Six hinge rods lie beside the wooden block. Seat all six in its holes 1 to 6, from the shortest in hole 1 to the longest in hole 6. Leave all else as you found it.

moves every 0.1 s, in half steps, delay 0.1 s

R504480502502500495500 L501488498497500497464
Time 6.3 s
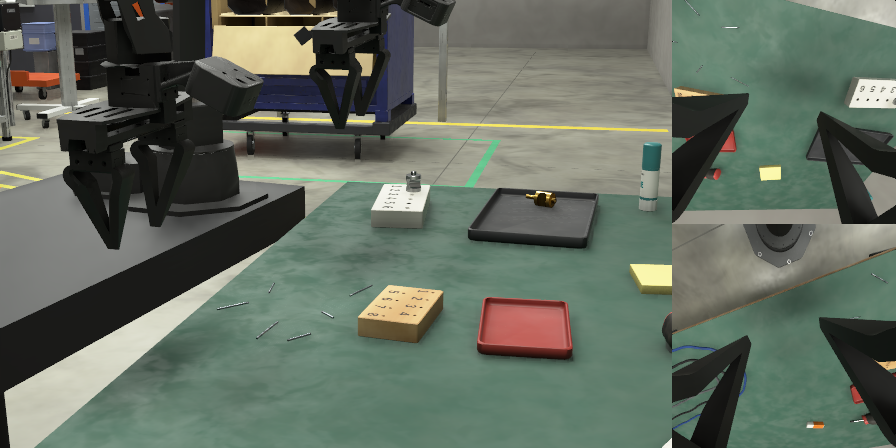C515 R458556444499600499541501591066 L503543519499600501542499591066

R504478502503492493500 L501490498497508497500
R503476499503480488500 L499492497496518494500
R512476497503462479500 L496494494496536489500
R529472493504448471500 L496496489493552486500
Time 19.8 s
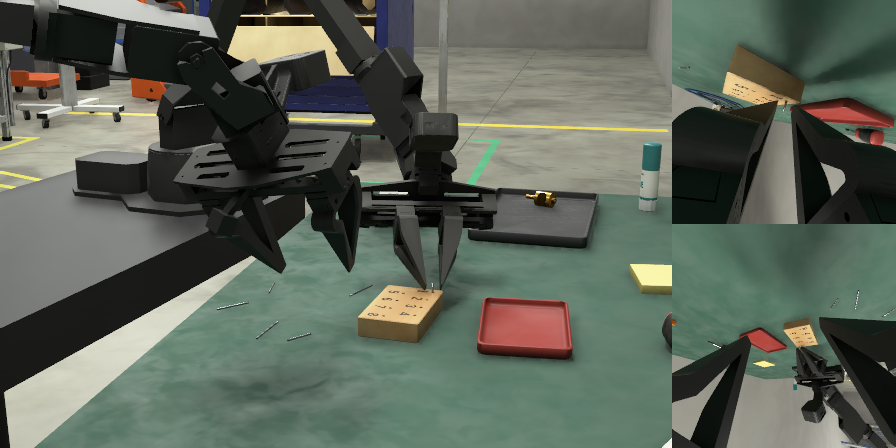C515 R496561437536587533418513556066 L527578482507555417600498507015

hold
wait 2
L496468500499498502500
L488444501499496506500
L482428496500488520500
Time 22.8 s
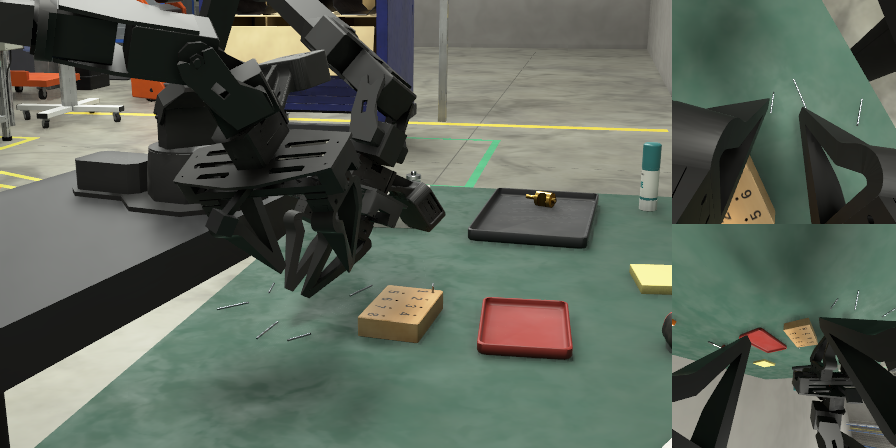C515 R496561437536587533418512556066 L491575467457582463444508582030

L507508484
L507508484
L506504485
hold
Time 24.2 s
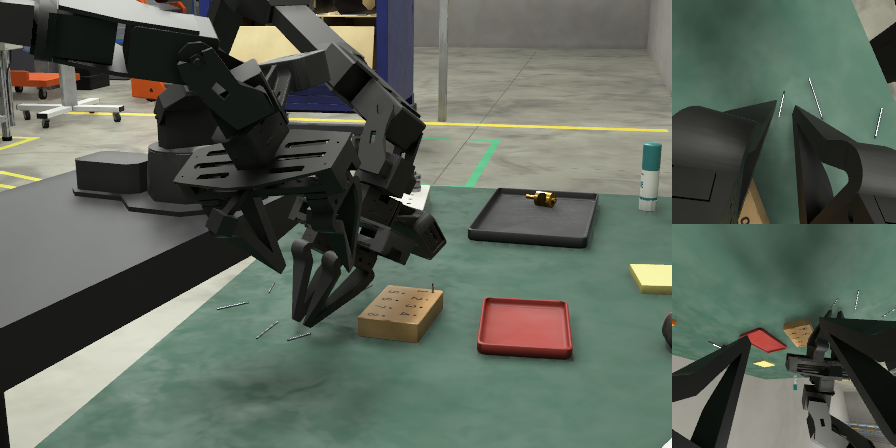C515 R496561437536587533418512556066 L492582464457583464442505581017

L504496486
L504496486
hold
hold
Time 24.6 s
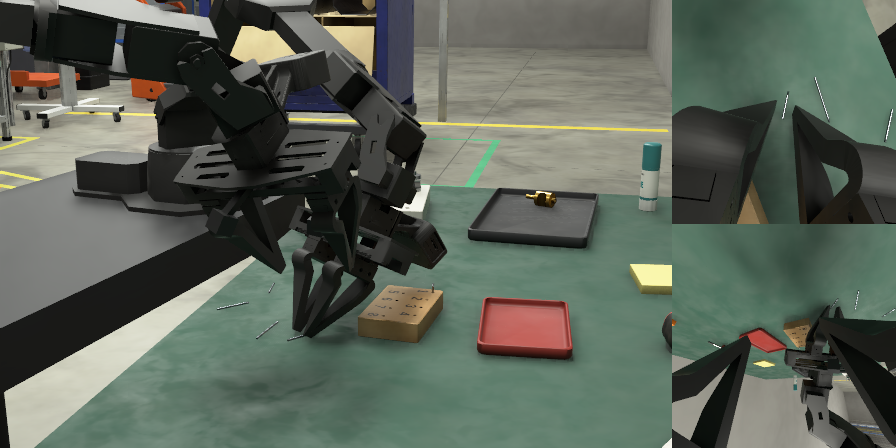C515 R496561437536587533418512556066 L492584463457583464442506581016

L503490488496500498484
hold
hold
hold
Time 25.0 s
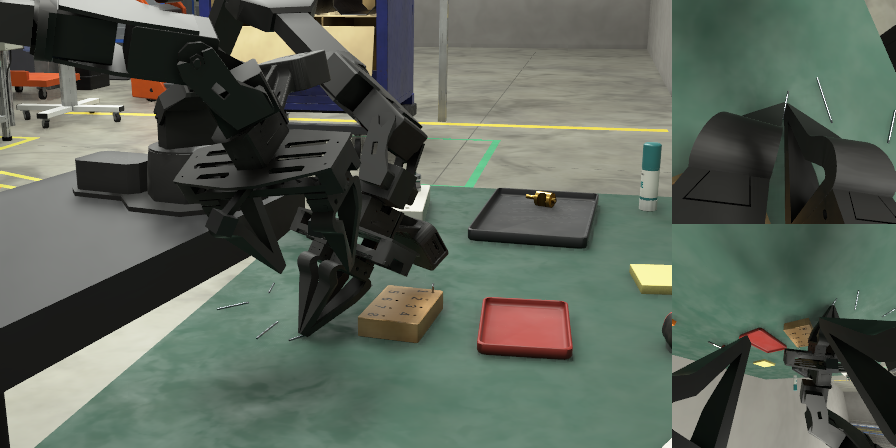C515 R496561437536587533418512556066 L492584463457582463442506581001

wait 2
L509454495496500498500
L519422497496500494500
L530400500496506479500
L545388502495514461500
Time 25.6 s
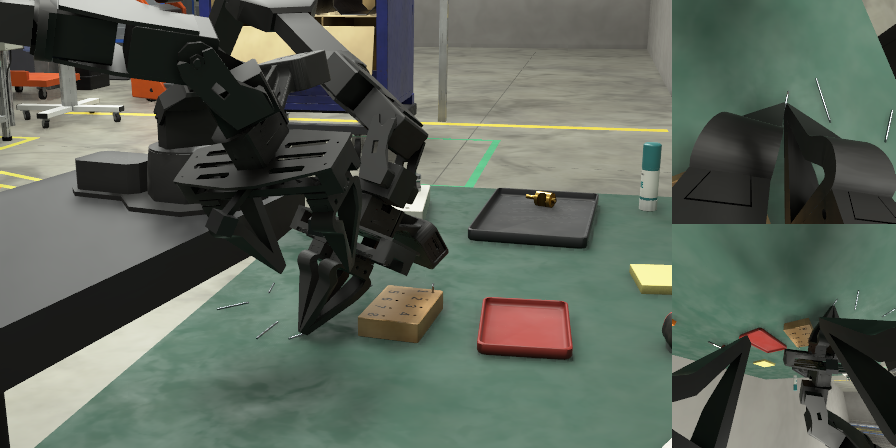C515 R496561437536587533418512556066 L492582464457583465442504582001

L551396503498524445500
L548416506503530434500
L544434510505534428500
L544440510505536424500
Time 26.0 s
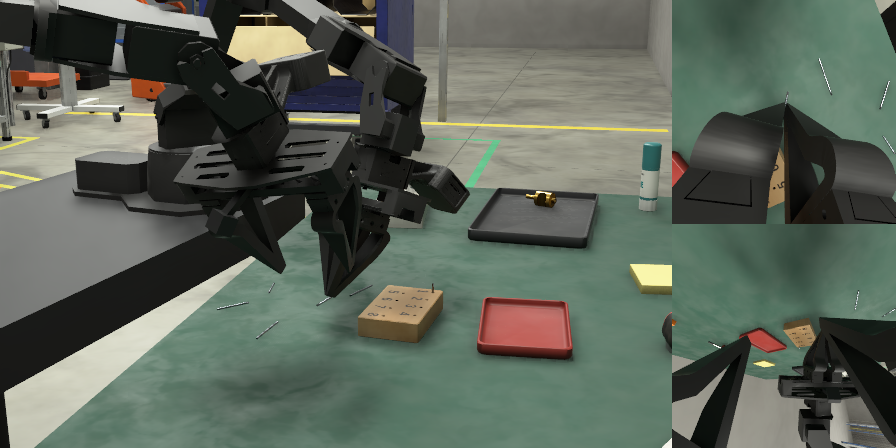C515 R496561437536587533418512556066 L500574466476593473455514588001

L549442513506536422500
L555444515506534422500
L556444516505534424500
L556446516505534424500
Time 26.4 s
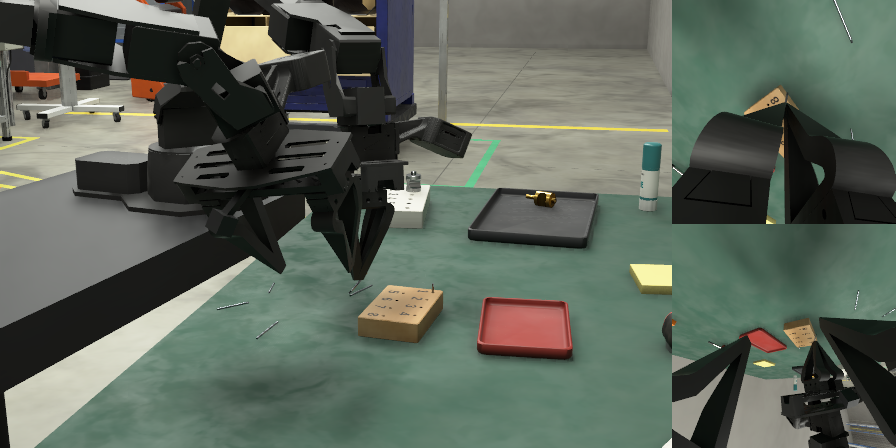C515 R496561437536587533418512556066 L507572469510598481480521596001

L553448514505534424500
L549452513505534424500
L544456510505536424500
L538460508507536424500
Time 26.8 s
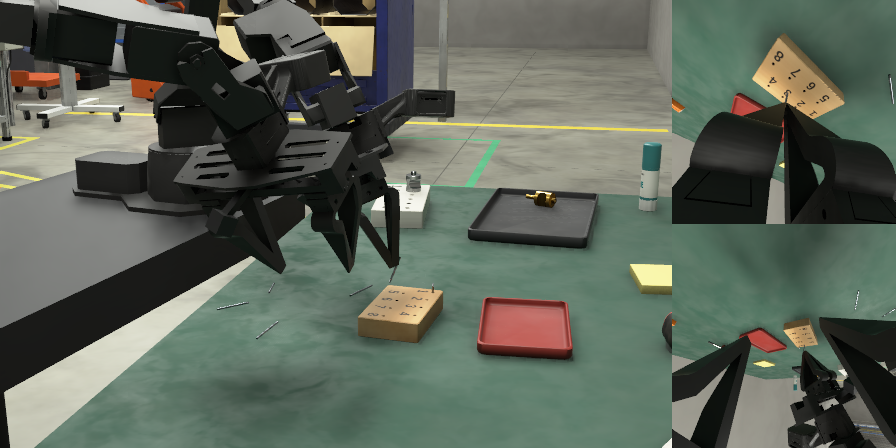C515 R496561437536587533418512556066 L516570473547586482508516598001

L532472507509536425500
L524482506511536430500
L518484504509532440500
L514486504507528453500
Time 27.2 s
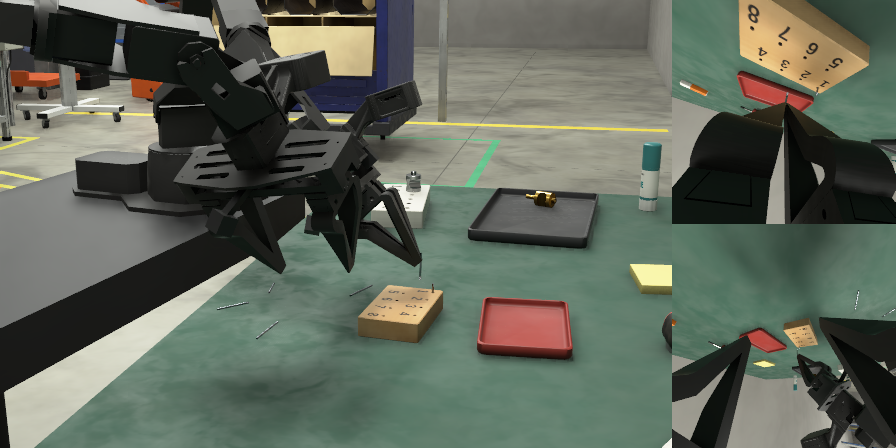C515 R496561437536587533418512556066 L520571476570568478526504597001

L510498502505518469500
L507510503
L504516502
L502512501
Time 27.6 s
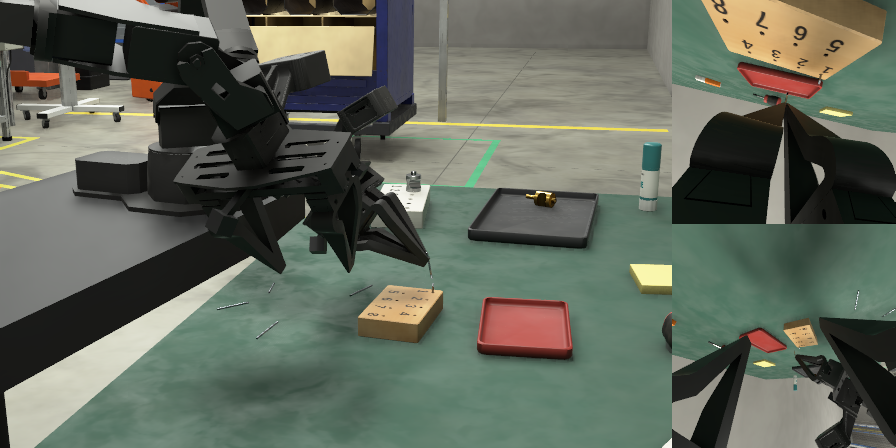C515 R496561437536587533418512556066 L522573477578557474534497594001

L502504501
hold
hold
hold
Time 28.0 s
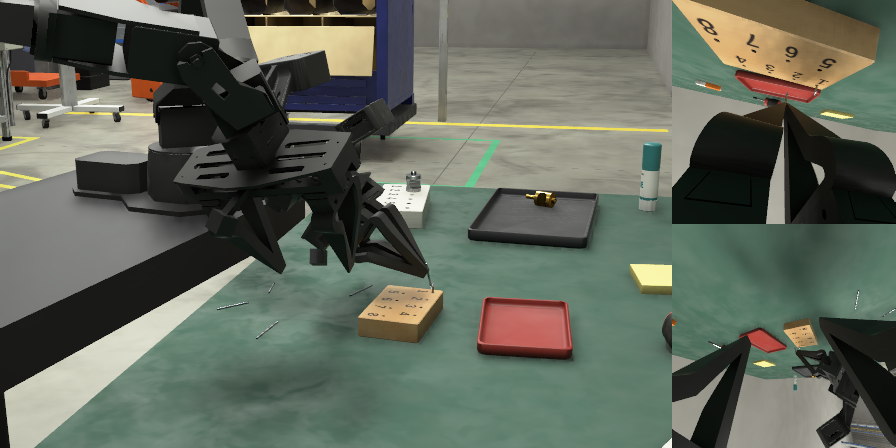C515 R496561437536587533418512556066 L521575477578557473535496594001

hold
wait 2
L504470491498502504500
L505450485499502508500
L505426474497502516500
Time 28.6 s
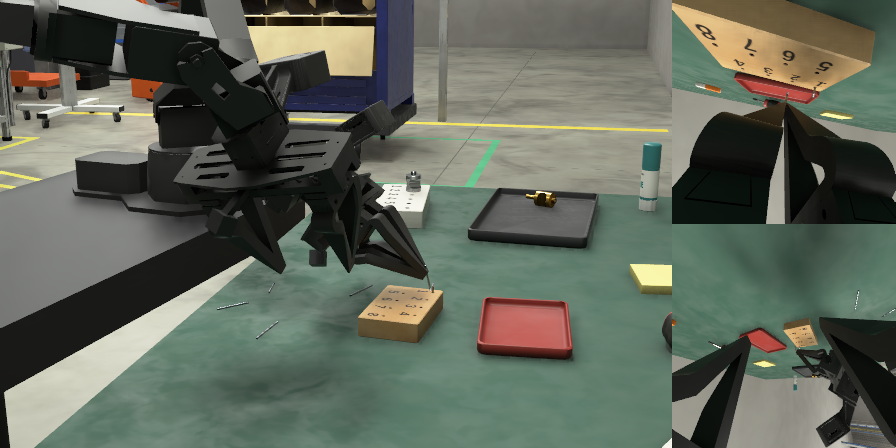C515 R496561437536587533418512556066 L521575477576560475537493593001

L502406466494500524500
L500426476495498526500
L499462493498498525500
L502496505496496518500
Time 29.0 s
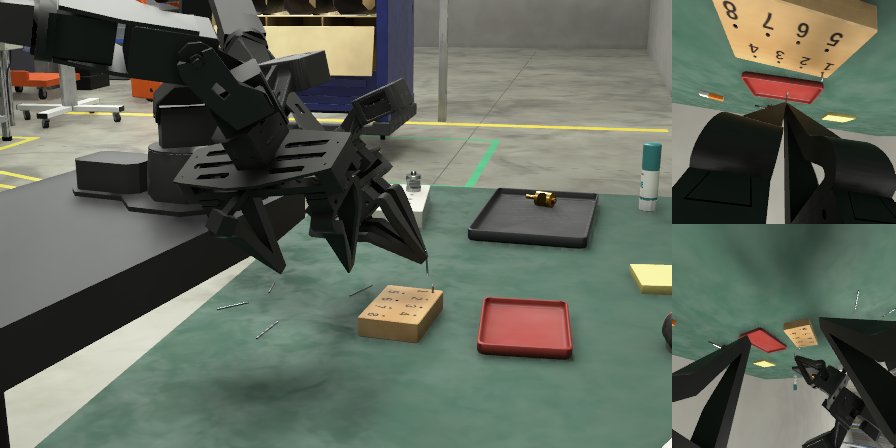C515 R496561437536587533418512556066 L520571475567570476539495592001

L508510506
L509506500
L504508500
hold
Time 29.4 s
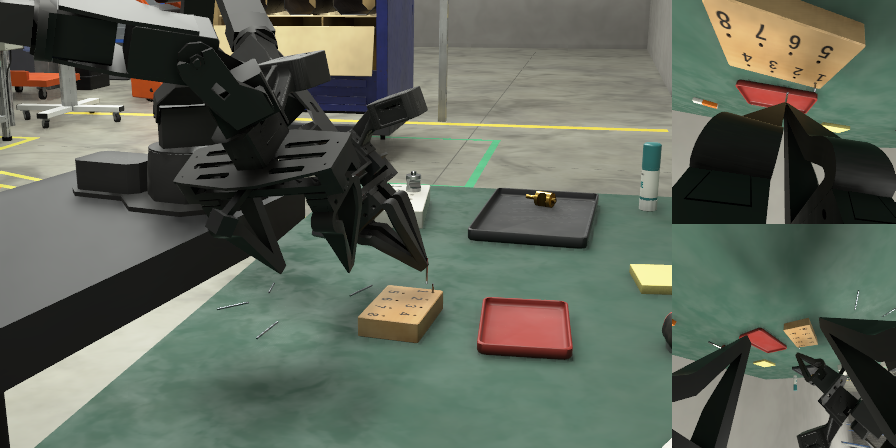C515 R496561437536587533418512556066 L521573476564573476537498593001

hold
hold
L505492498
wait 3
L506496501
L506502501
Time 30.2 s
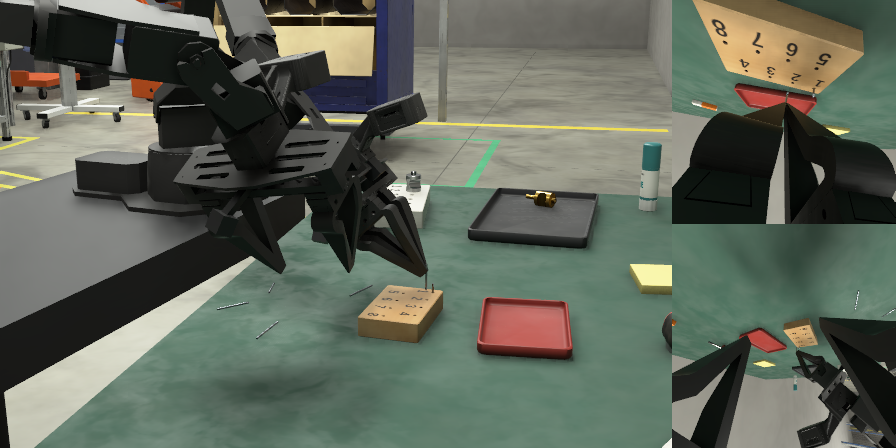C515 R496561437536587533418512556066 L521574476564573476537498593001

L507504503
L506504501
L506502501
hold
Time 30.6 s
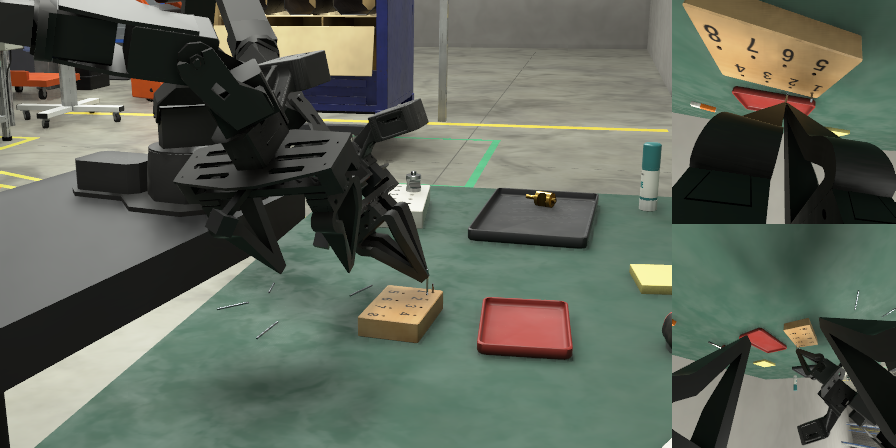C515 R496561437536587533418512556066 L521576476564573476537498593001

hold
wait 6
L504494500
L504496502
hold
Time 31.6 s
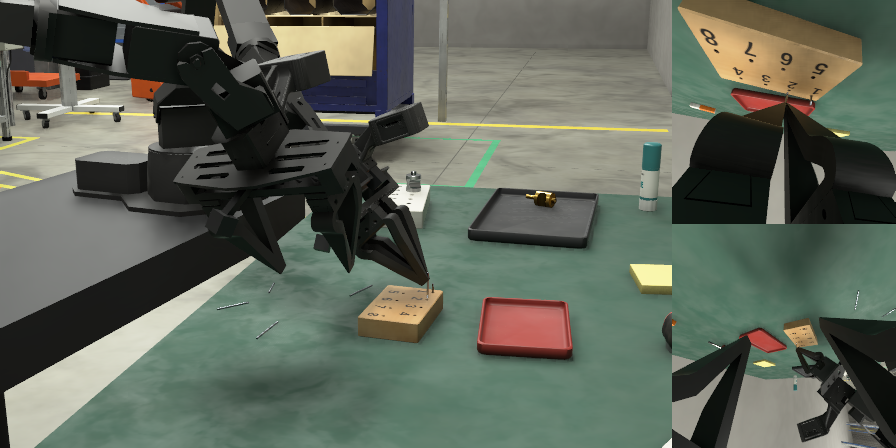C515 R496561437536587533418512556066 L521577477564573476537498593001

L504498502
hold
L505498498
L503500497
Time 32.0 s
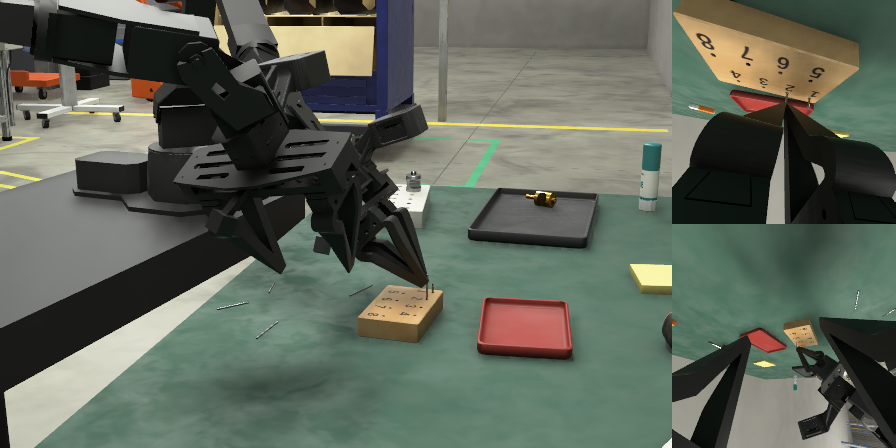C515 R496561437536587533418512556066 L521577477564573476537498593001

L503502497
L503498497
hold
hold
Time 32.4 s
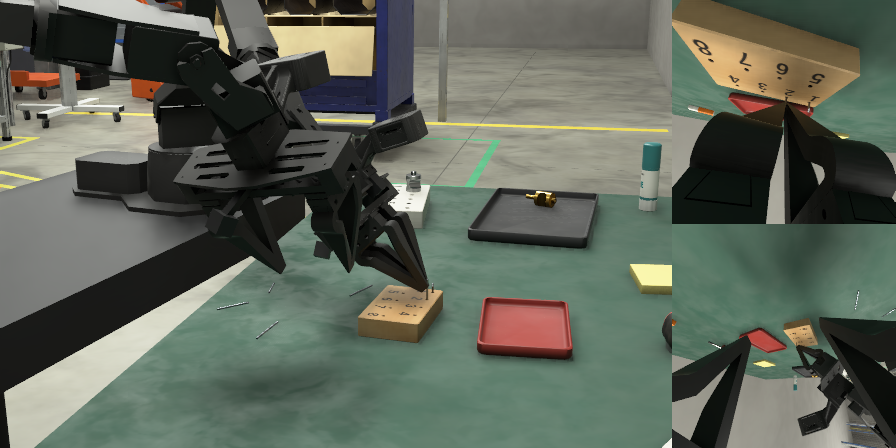C515 R496561437536587533418512556066 L521579477564573476537498593001

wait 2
L503496497
L503498497
L503500497
hold
L503496497
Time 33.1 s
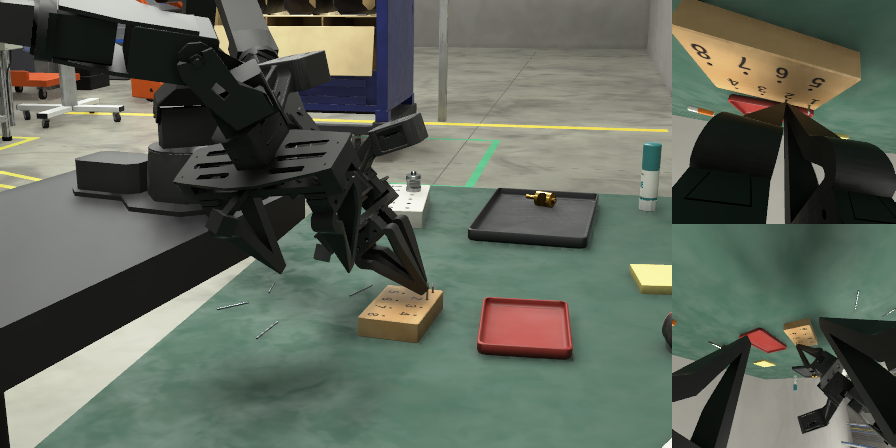C515 R496561437536587533418512556066 L521580477564573476537498593001

L503496497498500499514
hold
hold
hold
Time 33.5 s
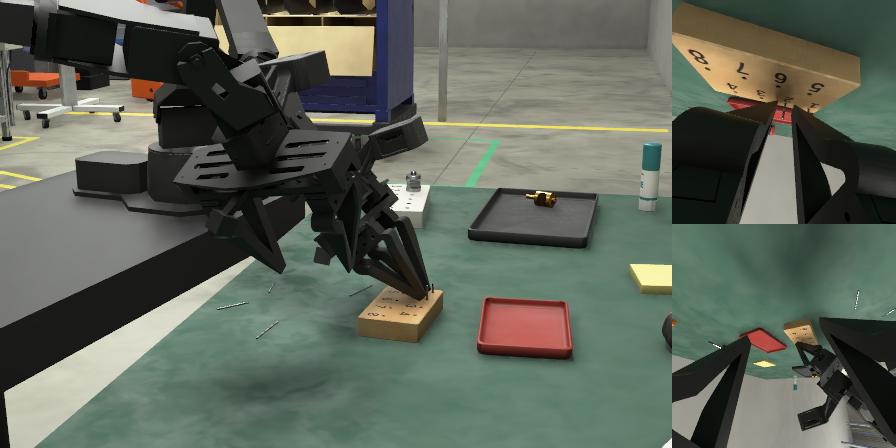C515 R496561437536587533418512556066 L521580477564573476537498593015

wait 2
L492466503498502499500
L481444509502504501500
L467428516514516508500
L458418516521528516515
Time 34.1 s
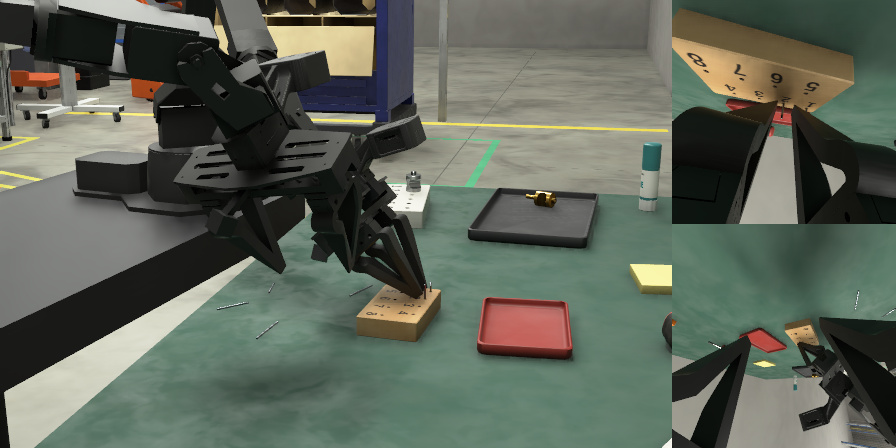C515 R496561437536587533418512556066 L518577479561576478542492590016

L448426519531538524500
L441440524535540530500
L434452530537542531500
L429460532538542534500
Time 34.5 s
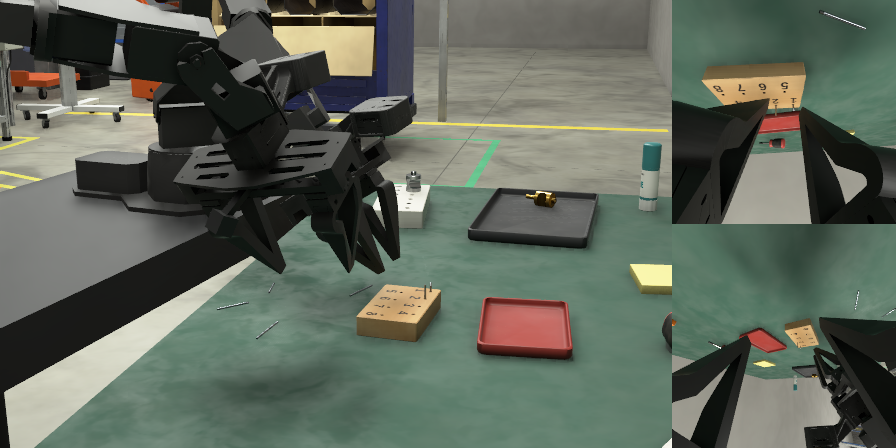C515 R496561437536587533418512556066 L510574484545588485563480575030

L424464534538544534500
L422470534540544533500
L419476535542546534500
L419484535545546533500
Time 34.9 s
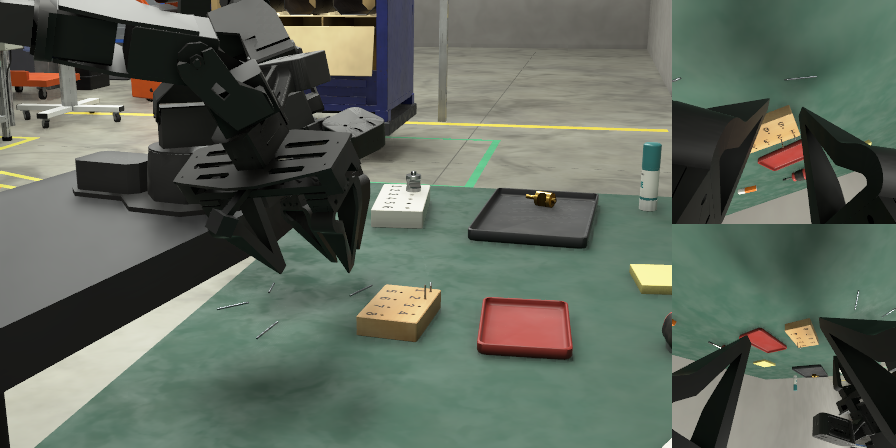C515 R496561437536587533418512556066 L498574492525597502584477550030

L422494534548548534500
L426506533550546535500
L434512530550548535500
L444510523548546534500
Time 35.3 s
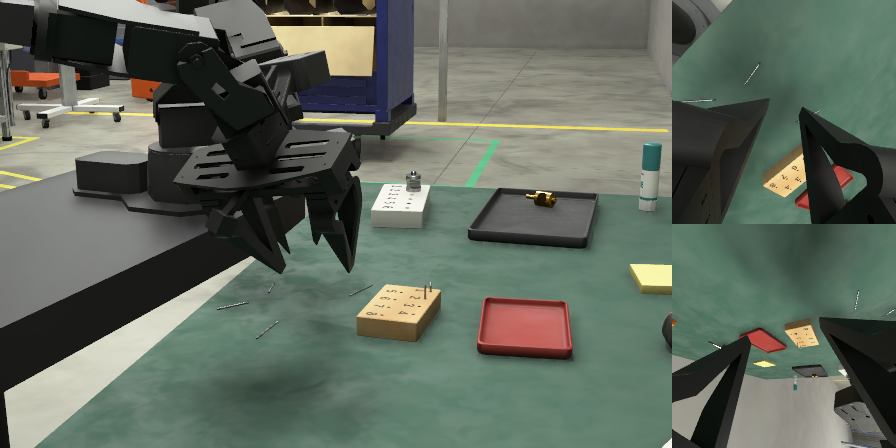C515 R496561437536587533418512556066 L485576499508595528598487515030

L456508516546546533500
L468506508545542531500
L480502500537536525500
L492502494529528519500
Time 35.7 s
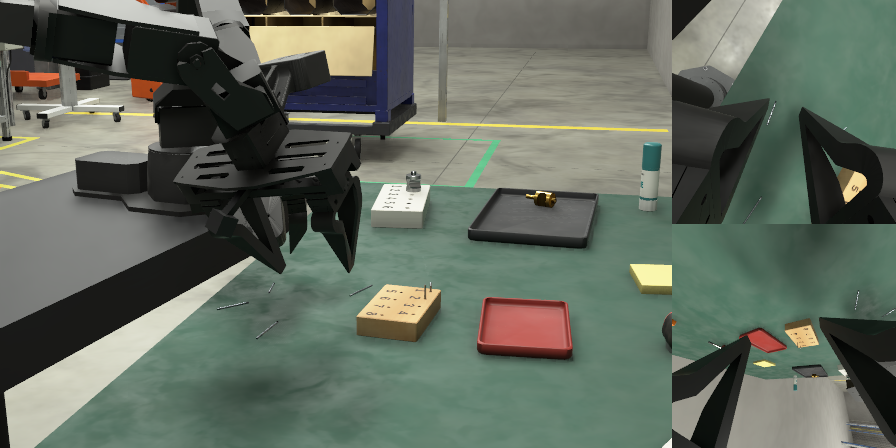C515 R496561437536587533418512556066 L480578502502587549600502492030

L499506488516518509500
L503510484
L503510484500504500500
L502506486
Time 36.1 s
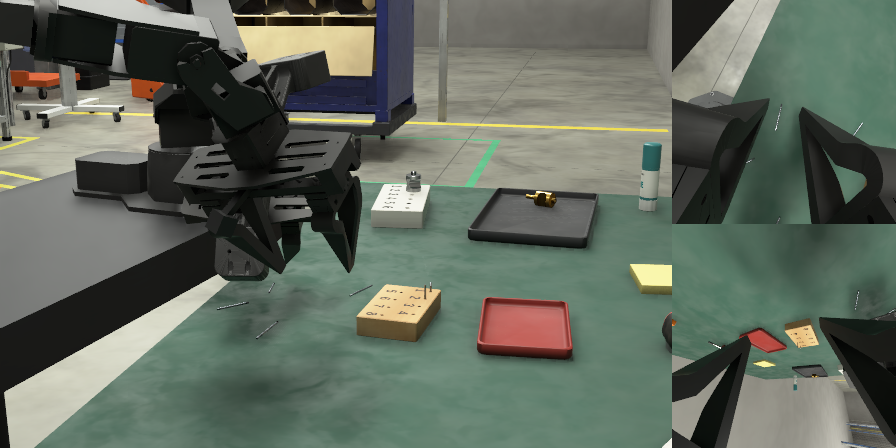C515 R496561437536587533418512556066 L480581501502583555599507485030

hold
L502496490
hold
hold
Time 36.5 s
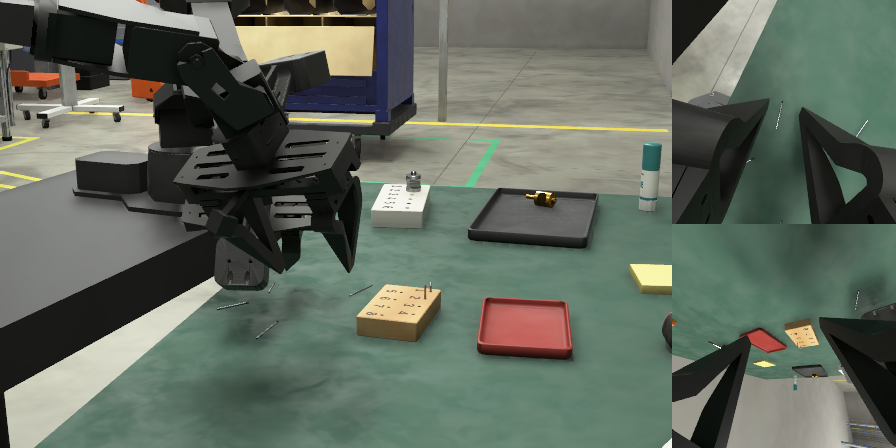C515 R496561437536587533418512556066 L480582500502583556599508485030

hold
L499500487496502498487
L498510484
L497514481
L497514481
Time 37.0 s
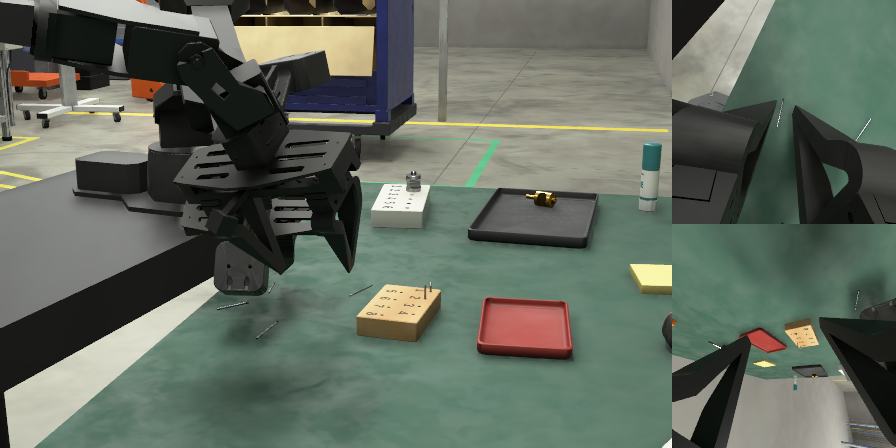C515 R496561437536587533418512556066 L479584500502583556598508484017

L498510484496500498500
L499506487
L499504488
L500504489
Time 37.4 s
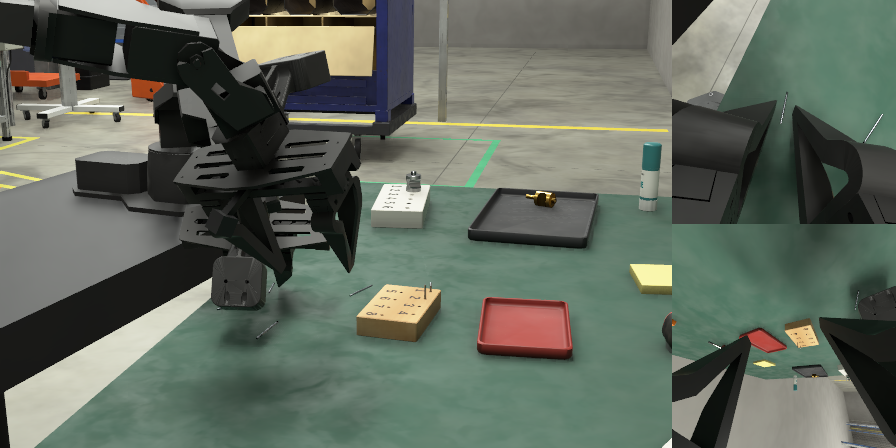C515 R496561437536587533418512556066 L479586499502583556598508484017

hold
hold
L500500489496500498483
hold
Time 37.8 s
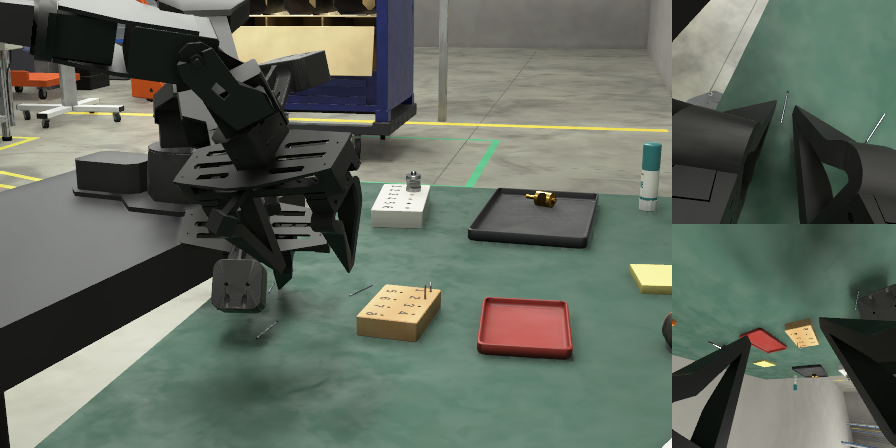C515 R496561437536587533418512556066 L478587499503583556598508484001

hold
hold
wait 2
L512466488
L518436479495498496500
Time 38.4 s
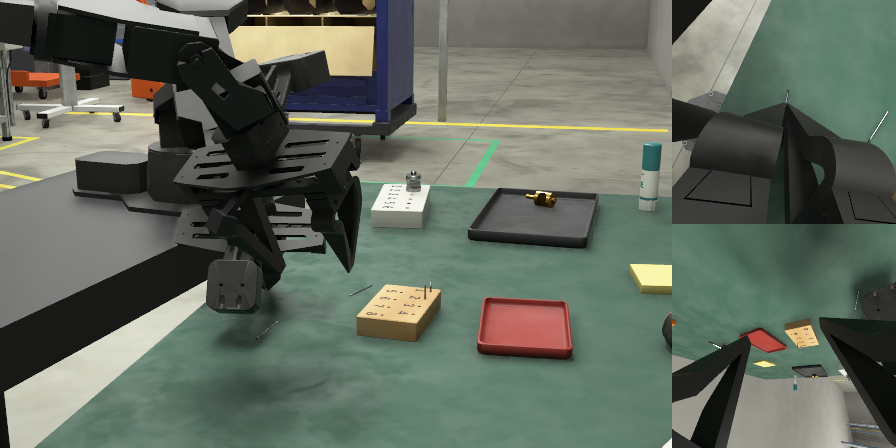C515 R496561437536587533418512556066 L478587498503583556598508484001

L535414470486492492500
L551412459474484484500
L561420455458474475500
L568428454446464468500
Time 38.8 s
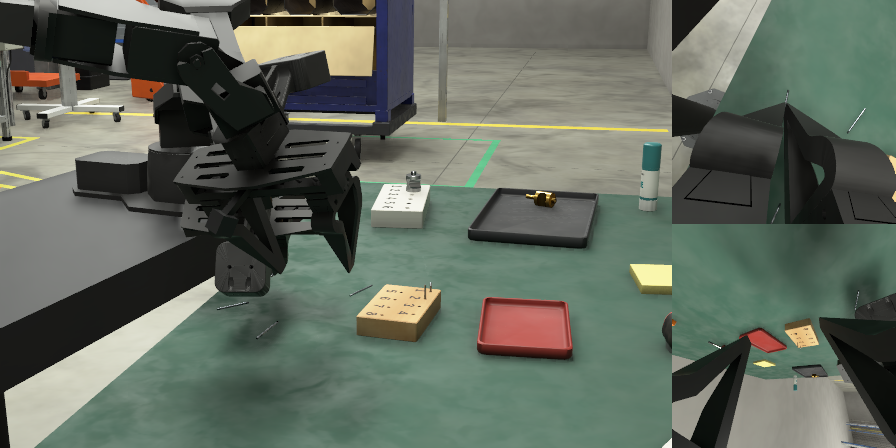C515 R496561437536587533418512556066 L482580495503585553599504488001

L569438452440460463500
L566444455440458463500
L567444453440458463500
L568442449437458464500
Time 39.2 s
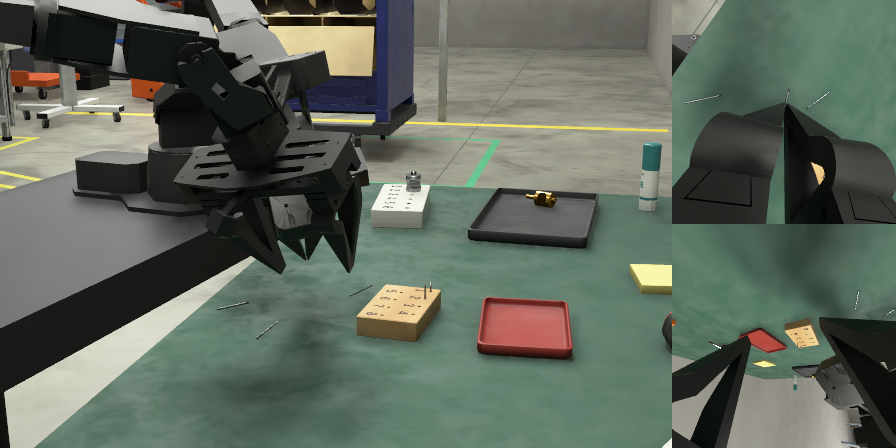C515 R496561437536587533418512556066 L492575489510595529598485513001

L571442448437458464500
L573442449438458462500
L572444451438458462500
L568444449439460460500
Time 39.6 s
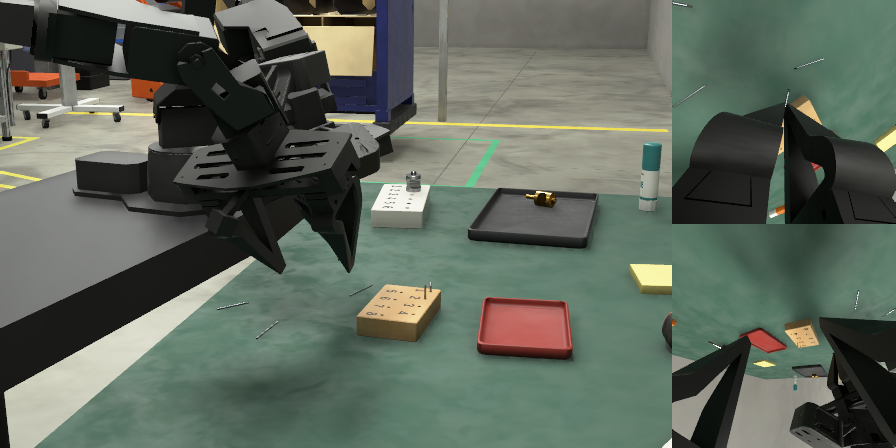C515 R496561437536587533418512556066 L502571481524597505588476542001

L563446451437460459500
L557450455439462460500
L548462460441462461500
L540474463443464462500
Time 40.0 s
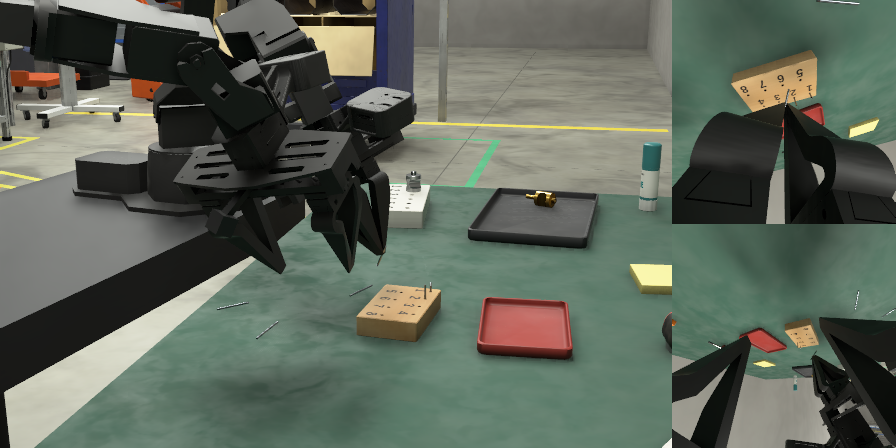C515 R496561437536587533418512556066 L512569475545588485568478570001

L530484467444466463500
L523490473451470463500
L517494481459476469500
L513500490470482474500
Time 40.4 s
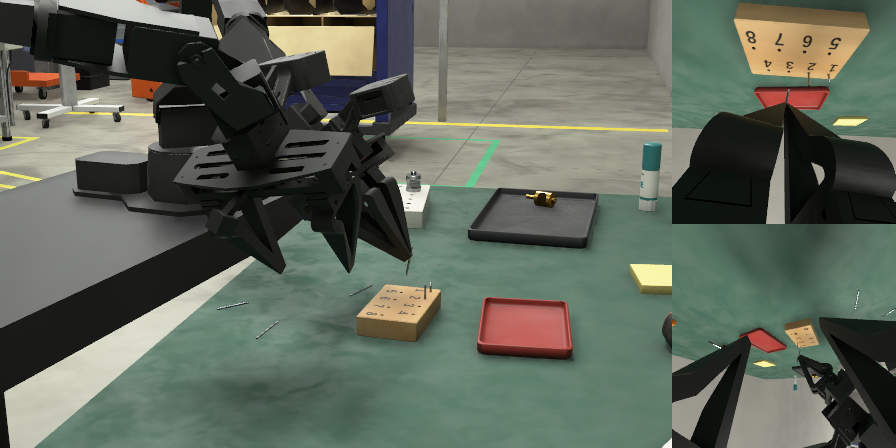C515 R496561437536587533418512556066 L517569471565572474546492589001

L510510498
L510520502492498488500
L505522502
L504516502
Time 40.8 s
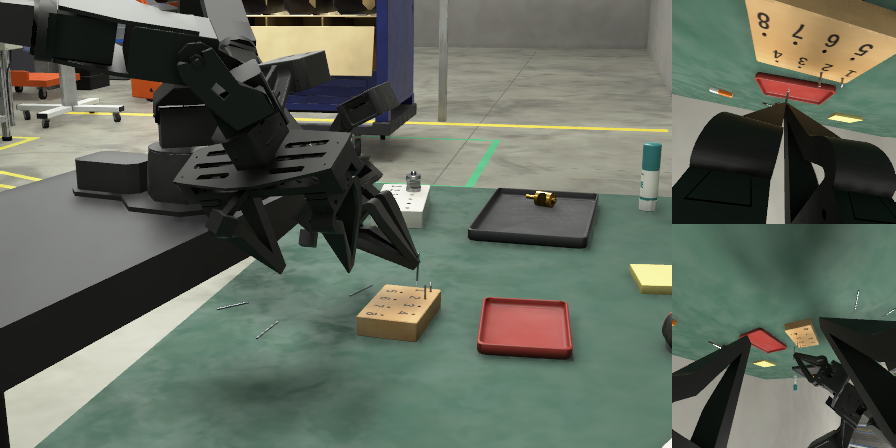C515 R496561437536587533418512556066 L519572471572563472539497592001

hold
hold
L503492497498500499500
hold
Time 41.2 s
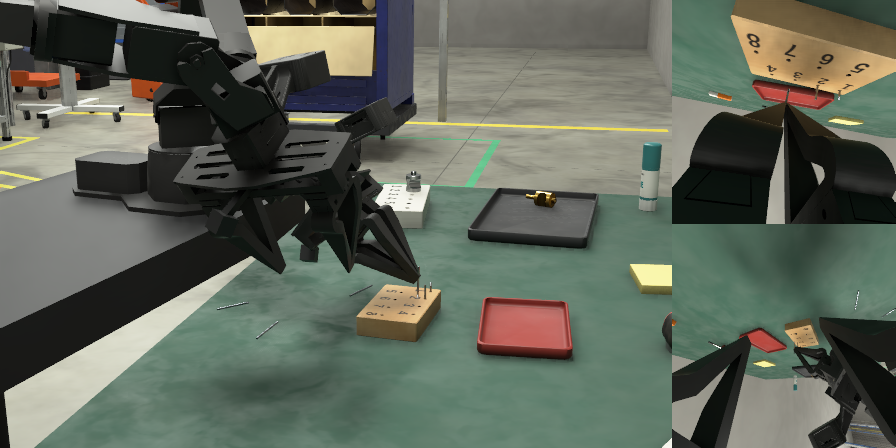C515 R496561437536587533418512556066 L519574471572563471540496592001

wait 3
L506494501
L505498502
L507500503
L507502503
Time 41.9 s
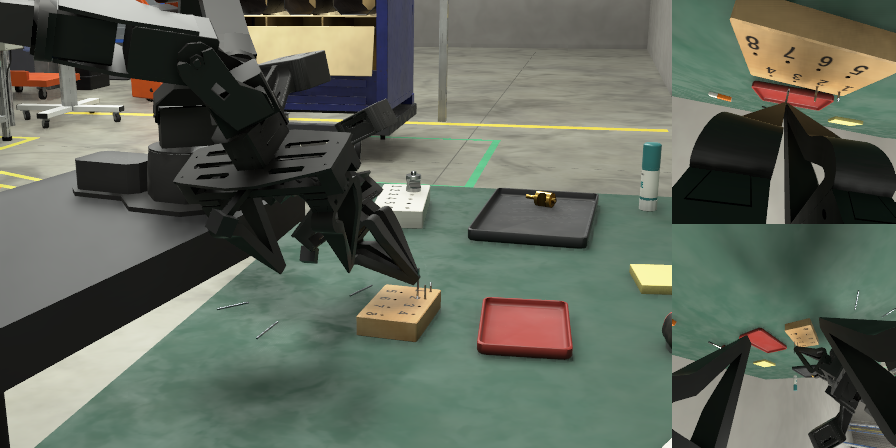C515 R496561437536587533418512556066 L519575472572563471539496592001

L505500502
hold
hold
hold
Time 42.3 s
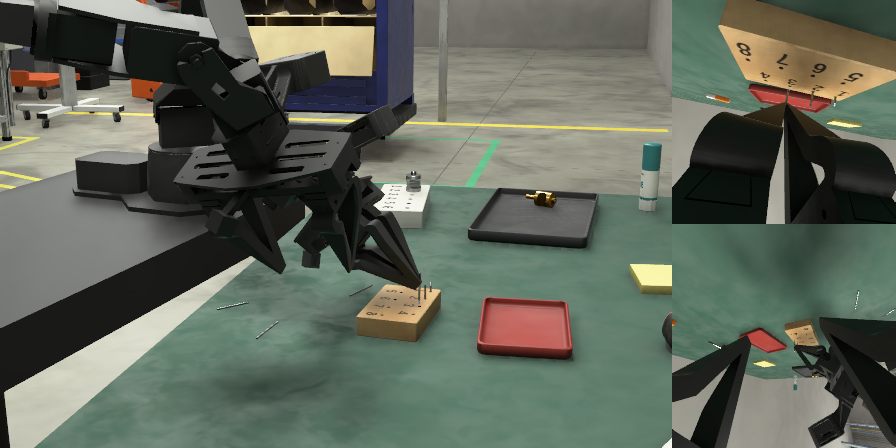C515 R496561437536587533418512556066 L519576472572563471539496592001

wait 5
L505494498
hold
L505496498
L504496500
hold
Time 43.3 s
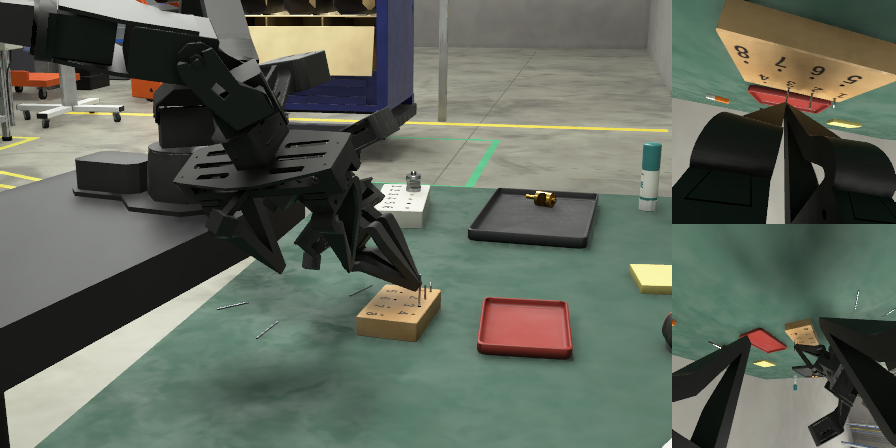C515 R496561437536587533418512556066 L519577473572563471539496592001

L503498499
L504500500
L504502500
hold
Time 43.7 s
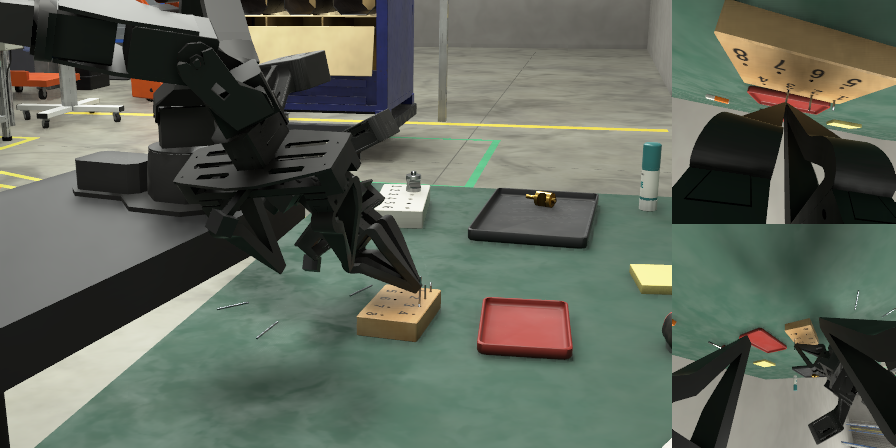C515 R496561437536587533418512556066 L519578473572563471539497592001

hold
hold
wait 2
L503496497
L503498497
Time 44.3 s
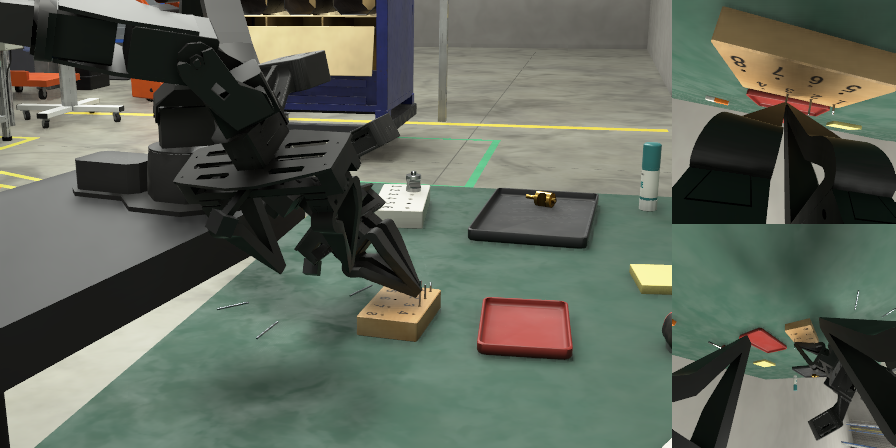C515 R496561437536587533418512556066 L519579473572563471539496592001

L503500497
L503500497
hold
L503496497498500499514
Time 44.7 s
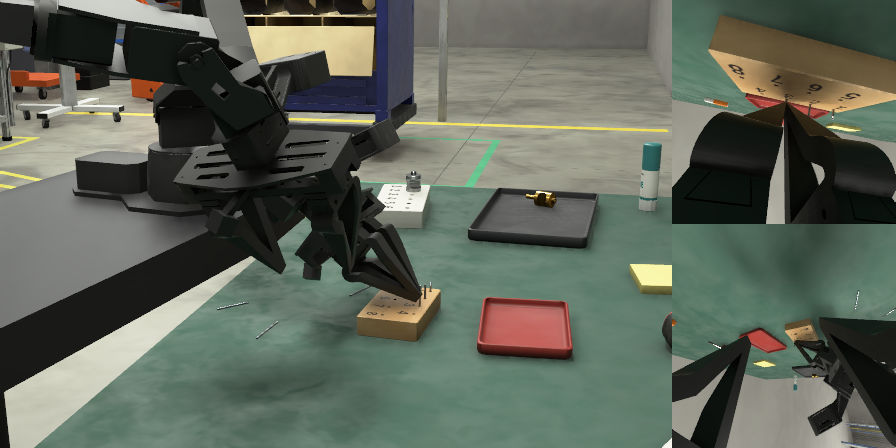C515 R496561437536587533418512556066 L519580473572563472539496592001

hold
hold
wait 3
L492464499
L480440502497498503500
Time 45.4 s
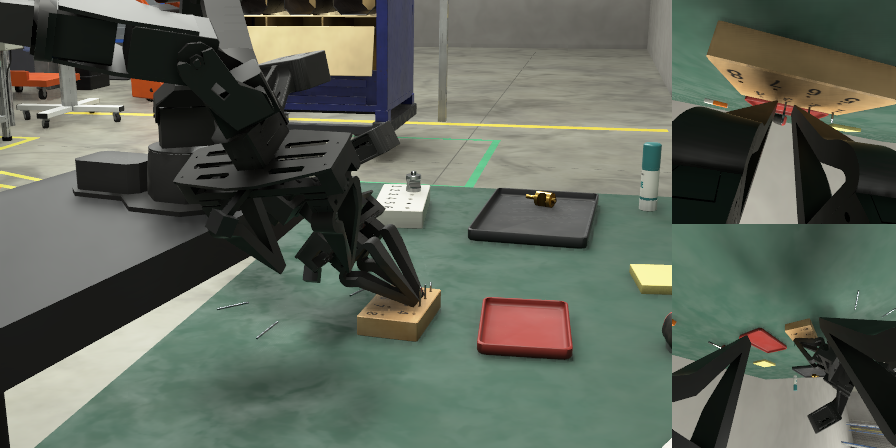C515 R496561437536587533418512556066 L519580473572563472539496592015

L465422504492490518500
L454412500485482535515
L445420500480474550500
L439432500478468560500
